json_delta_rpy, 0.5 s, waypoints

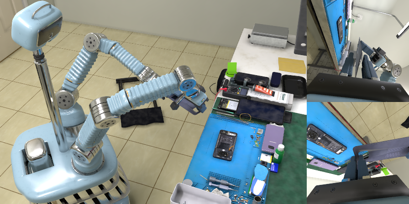R 526 -401 137, 45 13 -88, -28 96 -1, 9. L 485 -276 121, 28 -96 1, 1 1 100, 26. Camera -70 -1320 1040, 30 72 -63, 91 -40 -3

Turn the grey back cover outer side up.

{"right": {"position": {"x": 0.1, "y": -0.1, "z": -0.1}, "grip": 0.07}, "left": {"position": {"x": 0.3, "y": -0.4, "z": 0.3}, "grip": 0.00}}
